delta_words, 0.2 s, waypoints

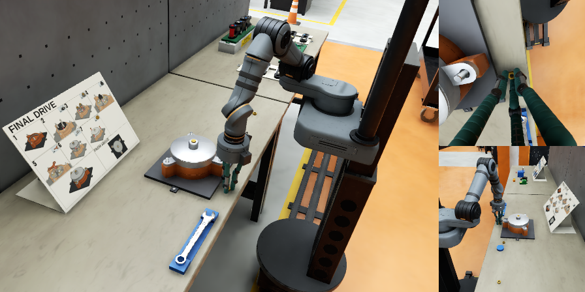R 91 805 885, 0 100 -1, 99 0 14, 16. Base. Camera 818, 4 58 81, 100 -8 0

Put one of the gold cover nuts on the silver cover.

R up 19 close 4
